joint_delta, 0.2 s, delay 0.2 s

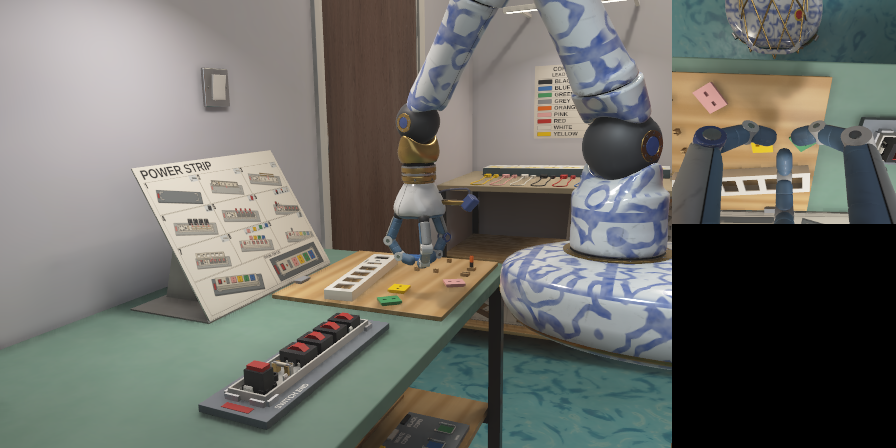R joints -55 24 -50 135 34 34 -83, 371 55 74, 0 0 -100, 48 88 0, 19, tips 0 -18 132, 15 9 133, -15 9 133. Torso joints 499. Base. Camera 10 1021 348, 47 -86 -19, -88 -47 -4

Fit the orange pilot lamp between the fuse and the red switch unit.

R712470532528460472173501t500501500i500500500m500500500 B500500500
